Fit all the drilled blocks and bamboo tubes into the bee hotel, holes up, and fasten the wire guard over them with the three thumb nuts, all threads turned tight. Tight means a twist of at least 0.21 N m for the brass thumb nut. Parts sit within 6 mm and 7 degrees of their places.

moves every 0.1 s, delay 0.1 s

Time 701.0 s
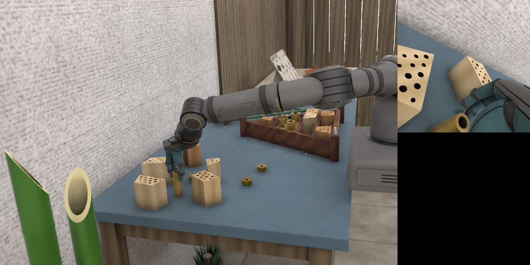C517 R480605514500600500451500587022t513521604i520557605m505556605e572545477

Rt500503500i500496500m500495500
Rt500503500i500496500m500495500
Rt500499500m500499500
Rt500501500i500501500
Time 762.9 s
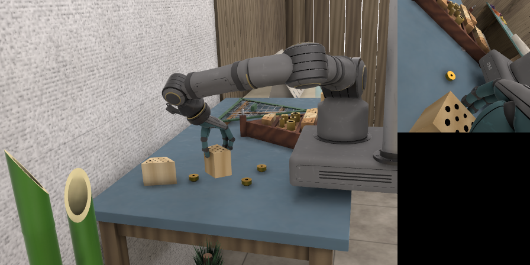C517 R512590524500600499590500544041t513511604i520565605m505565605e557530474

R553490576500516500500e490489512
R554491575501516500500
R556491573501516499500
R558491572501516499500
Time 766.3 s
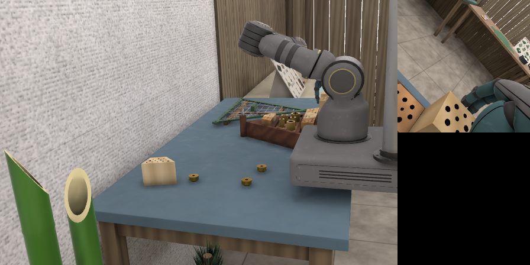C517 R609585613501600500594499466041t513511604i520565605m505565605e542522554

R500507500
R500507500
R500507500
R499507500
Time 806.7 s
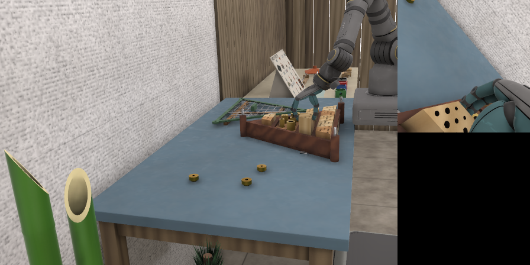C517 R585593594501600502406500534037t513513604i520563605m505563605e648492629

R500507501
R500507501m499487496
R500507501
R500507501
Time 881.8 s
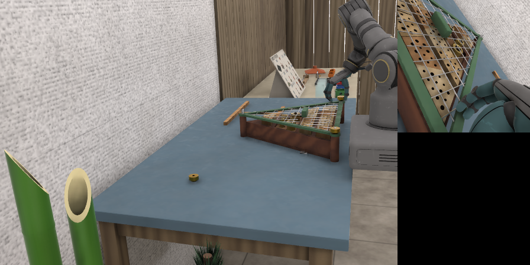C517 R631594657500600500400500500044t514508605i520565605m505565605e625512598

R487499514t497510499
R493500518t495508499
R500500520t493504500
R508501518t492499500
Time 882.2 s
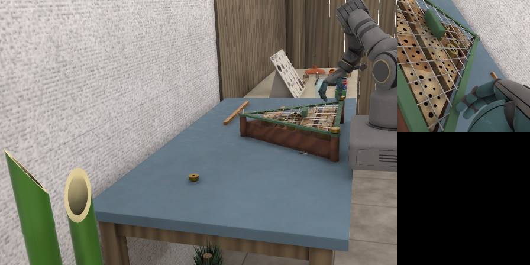C517 R627593660500600500400500500032t518520604i520565605m505565605e624513599

R513501513t493495501
R516501506t494492501
R517501499t497490501
R515500492t499489501
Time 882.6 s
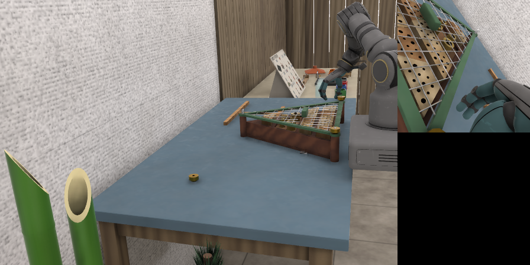C517 R629594665500600500400500499030t508522603i520565605m505565605e627517602

R512500486t502489501
R506500482t505490501
R500500480t508494501
R493500482t510498501
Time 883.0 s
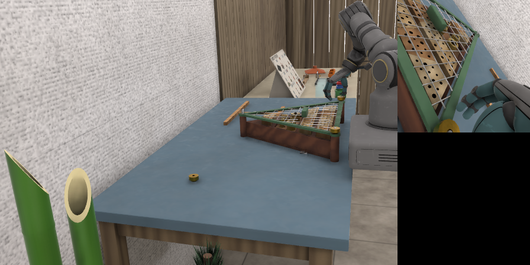C517 R633594662500600500400500499042t504511604i520565605m505565605e627515601

R487499487t510503501
R484499494t509507500
R483499501t505509500
R485500508t502509499
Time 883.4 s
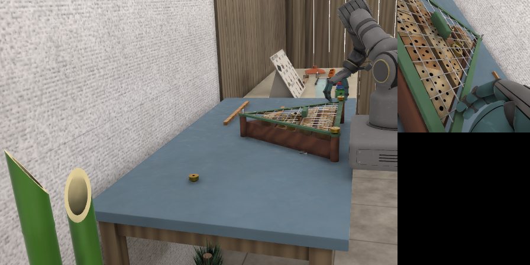C517 R631594657500600500400500499045t515507605i520565605m505565605e625512598

R488500513t498508499
R494500517
R501500519t494504500
R508500517t493501501
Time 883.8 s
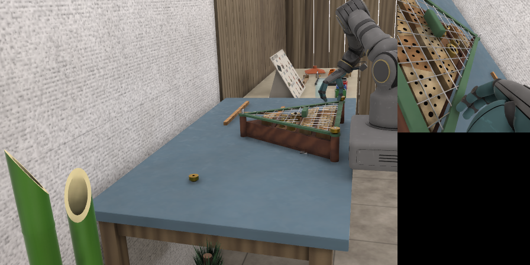C517 R627594660500600500400500500036t521517604i520565605m505565605e624513599

R513501513t491497501
R517501506t490493501
R518501499t491489501
R517501492t494486501
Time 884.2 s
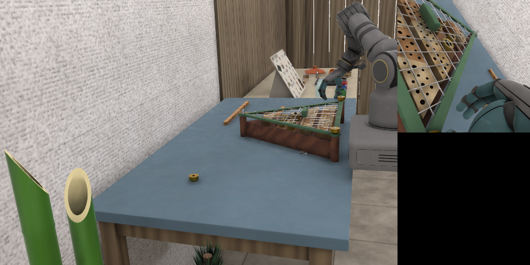C517 R628593664500600500400500499027t514525603i520565605m505565605e626516601

R514501486t499485501
R507501482t503486501
R501500480t507491501
R493500483t509496501
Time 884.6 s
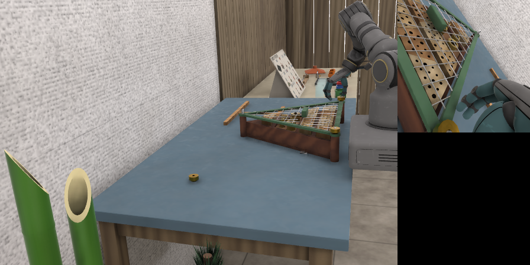C517 R633594662500600500400500499042t503510603i520565605m505565605e627515601

R488499487t510501501
R484500493t509506501
R483499500t506509501
R485500508t503510501
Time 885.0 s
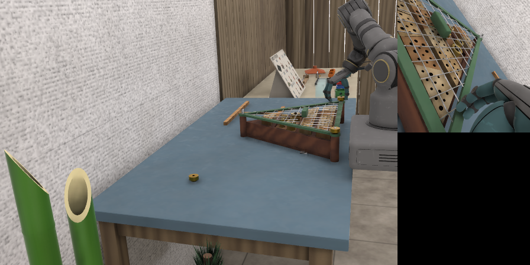C517 R631594657500600500400500499048t514504604i520565605m505565605e625512598

R488500513t500511500
R493500517t497511500
R500500519
R507500518t493504500
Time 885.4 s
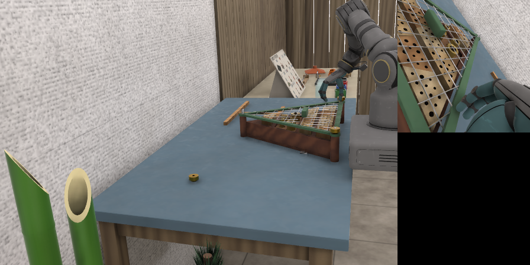C517 R627594660500600500400500500038t523514605i520565605m505565605e624513599

R513501514t491500500
R517501507t489495500
R518501501t487490501
R518501495t485485501
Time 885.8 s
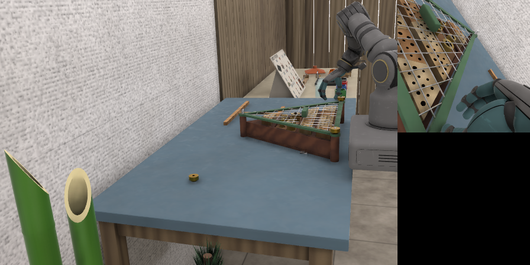C517 R628593664500600500400500499024t521528603i520565605m505565605e626516601

R518502490t485479502
R520504491t487474502
R523505494t490468503
R523504497t494462503
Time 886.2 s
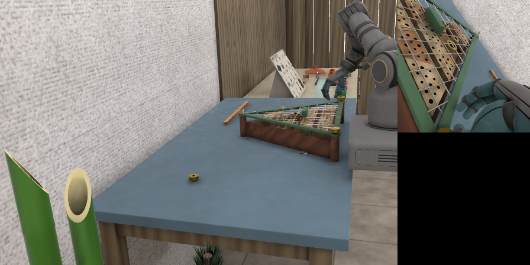C517 R631593662499600500400499499017t509536599i520565605m505565605e627515601

Rt495456504
Rt495449504
R517503500t498444503
Rt501442502
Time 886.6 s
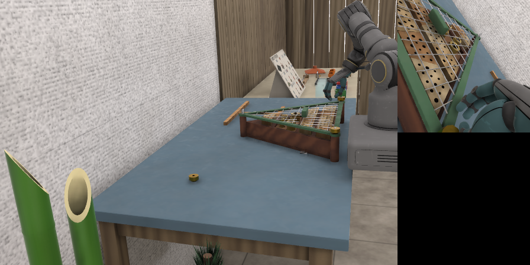C517 R632593661499600500400499498012t506540597i520565605m505565605e628515601

Rt504442501
Rt507443501
R519505500499502498500t509444501
Rt510446501
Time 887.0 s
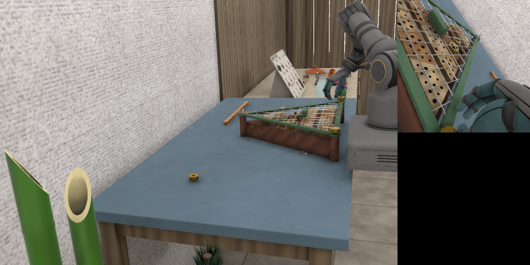C517 R632593661498600501400498497013t507539599i520565605m505565605e628515601

Rt512447501
R518505498t514448501
R514505498t515449501
R508504498t516449501
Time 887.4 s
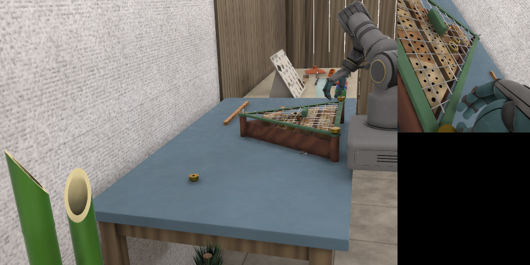C517 R632593662498600501400498498013t509539599i520565605m505565605e628515601

R503504498t515450501
R500503498t514452501
R502499498t513456500
R506495498t513460500
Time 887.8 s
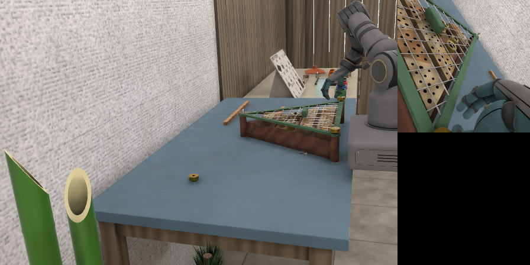C517 R630593663499600501400499498020t511532601i520565605m505565605e627515601

R509489497t512464499
R511483497t510466499
R511483497t508468499
Rt501483499
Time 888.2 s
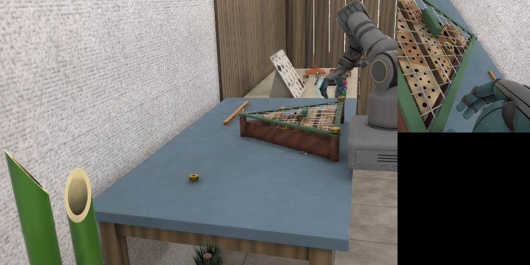C517 R630590662500600500400500499035t519517603i520565605m505565605e626514600

Rt495508501
Rt494515502
Rt495513502
hold
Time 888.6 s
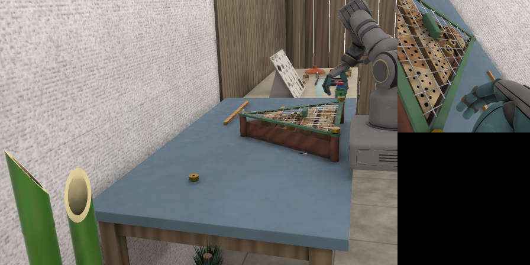C517 R631588662500600500400500499046t517506604i520565605m505565605e627513599

R500500500t497502500
R505500499t498501500i500499500m500499500
R510501498t499506499i500496500m500496499
R515501497t500502500i500499500m500499500
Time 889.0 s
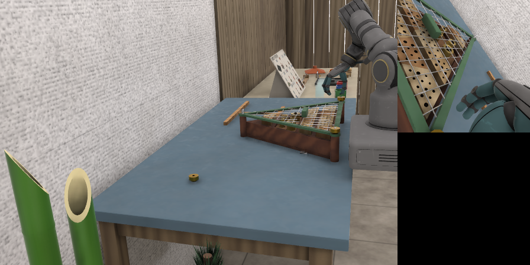C517 R632588662500600500400500499040t513513604i520565605m505565605e627513599

R516502497t500501500i500501500m500501500
R512501497i500502500
R507502498
R503506499
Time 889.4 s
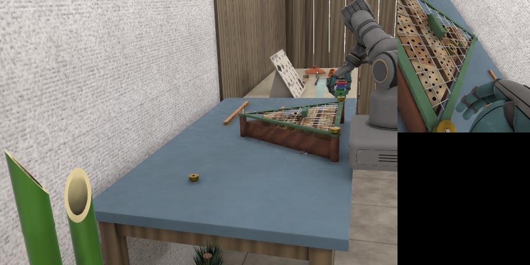C517 R636589661500600500400500499037t513515604i520564605m505564605e628513600

R501511500
R500514500
R499515500
R499511500
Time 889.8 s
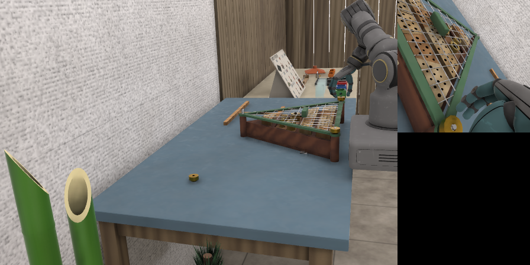C517 R637591661500600500400500499037t513515604i520565605m505565605e629515601

hold
hold
hold
hold
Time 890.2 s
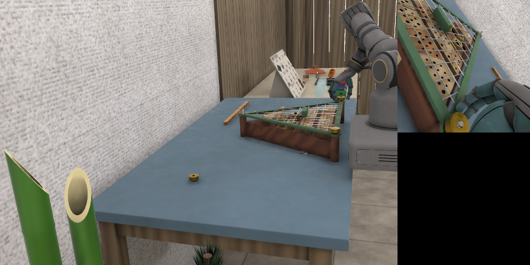C517 R637594661500600500400500499037t513515604i520565605m505565605e629516602

Rt500503500i500498500m500498500
Rt500505500i500495500m500495500
hold
Rt500504500i500496500m500495500
Rt500504500i500496500m500495500
Ri500496500
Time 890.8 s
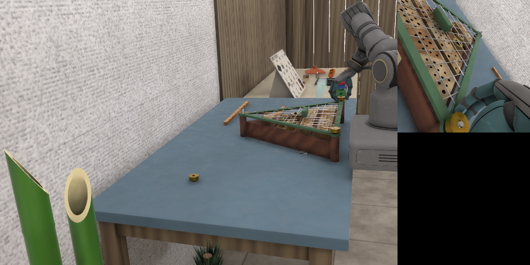C517 R637594661500600500400500499028t513519604i520560605m505560605e629516602

Rt499504500i500495500m500501500
Rt500505499i500498500m500498499
Rt501516495i499493498m500492497
Rt502520493i498491497m500489496
R499500500500502500500i498490497
R499500500500511500500t502519494i498489497m500489496e500491494
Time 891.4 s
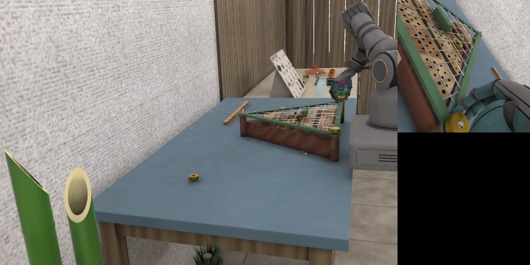C517 R637594661500600500400500499022t513523604i520558605m505558605e629516602

R499500500500522500500i499489497
R499500499500531500500
R499499499500535500500t503520493
R499499499500537500500
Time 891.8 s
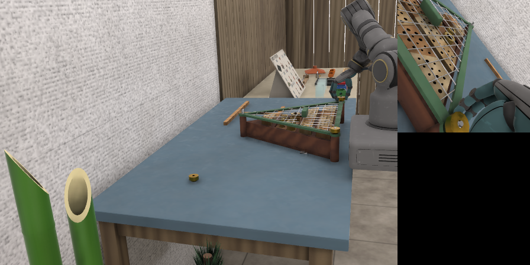C517 R637594661500600500401500516021t511523604i520557605m505556605e628513599

R499499500500538500500t506522493i498489497m499489497
R499499500500538500500t508524491i498488496m499488495
R499499500500538500500t510527490i497487496m499487495
R500500499500538500500t512528489
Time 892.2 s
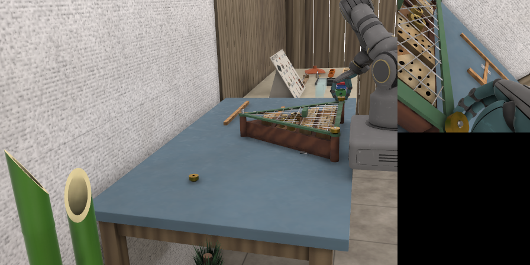C517 R637594661500600500415500553019t507523604i521555605m505556605e625506594

R500500499500537500500t514528489m500487495
R500500499500531500500
R500499500500524500500
R500499500500518499500t517528489m498486494
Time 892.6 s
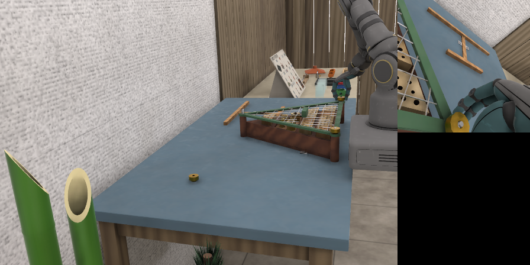C517 R637594661500600500440500580019t505524603i521555605m506556605e622501588

R500500500500515499500t519528488i497487495
R500500500500514499500
R499500499500497500500
R496499499500492501500t517526488i497482494m501492497
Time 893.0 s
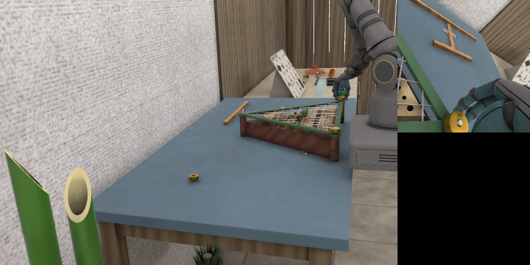C517 R638594661500600500456500590016t507526603i521557605m504552604e620500585

R494499498
R494499498
hold
Rt509514495i498489497m500497499
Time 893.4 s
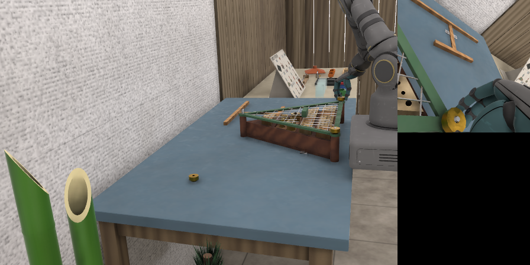C517 R639594662500600500451500587015t510526603i521558605m505551603e621500586

Rt501501500i500499500m500499500
R493498498t500499500i500501500m500501500
Rt501499500i500502500m500501500
R494493497t502499500i500502500m500502500
R492483497500498500500t502499500i500503500m500502500
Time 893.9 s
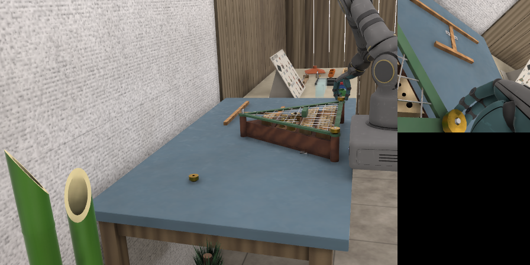C517 R638594662500600500450499587020t508523604i521560606m504553604e621500586

R482476492500496500500t503496500i500504500m500504499
R463475483500492500500t504490500i500508500m501510500
R445480474500489500500i499505500m501510500
R431488467500486500500t502494501i499502500m501507501
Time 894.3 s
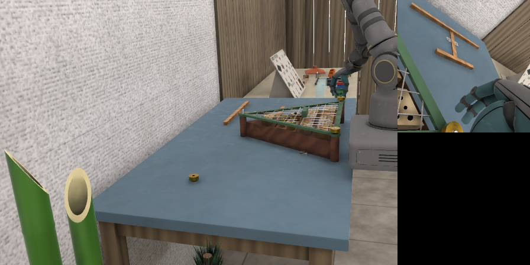C517 R633589659500600500448499585030t511519604i521564606m504559604e621497581

R424494463499485500500
R422498460499485500500
R422499459499485500500
R423499457500485500500
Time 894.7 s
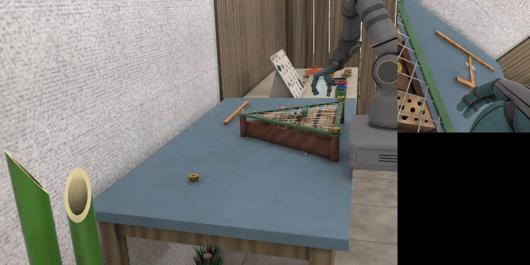C517 R612586649500600500436500577041t513512605i520567606m505566605e620491570

R424499456500485500500
R424499455500485500500
R426500453500485500500
R427500452500485500500
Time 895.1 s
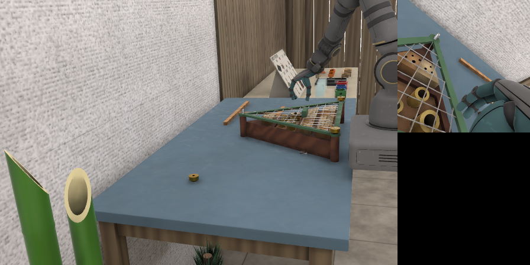C517 R588585636500600500425500566041t513513605i520566606m505566605e620488562

R428499449500485501500
R430499448499485501500
R431499445499485501500
R433499444499485500500
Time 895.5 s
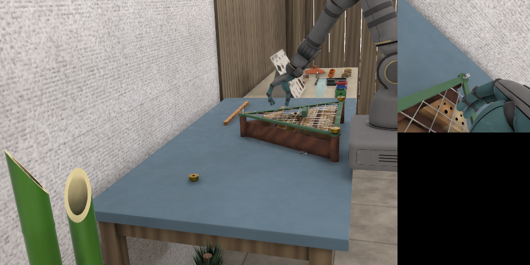C517 R564585619500600500414500552041t513513605i520566606m505566605e617488557

R434499442500485500500
R436499440500485500500
R438500438500485501500
R440500436500486501500
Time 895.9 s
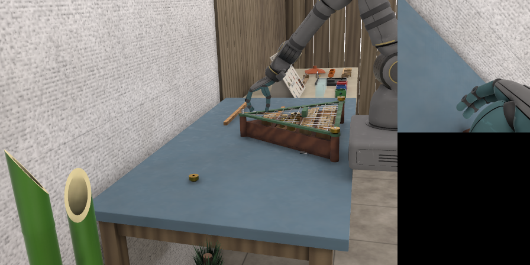C517 R546585604500600500408500539041t513513605i520566606m505566605e614489553

R441501435500486501500
R442502434500486500500
R443504433500486500500
R445506432500486500500
